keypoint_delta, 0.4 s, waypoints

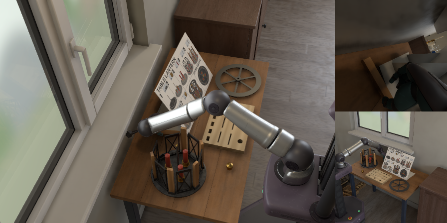R -121 1595 1226, 35 93 12, -13 -8 99, 22, tips 15 21 124, 15 72 125, 7 44 74, -10 40 66, -21 39 59. Base. Camera 1631, -4 77 64, 100 5 0

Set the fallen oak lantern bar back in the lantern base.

R514513513440514491455515483t500500500i500500500m500500500r500500499l500500500 B500500500
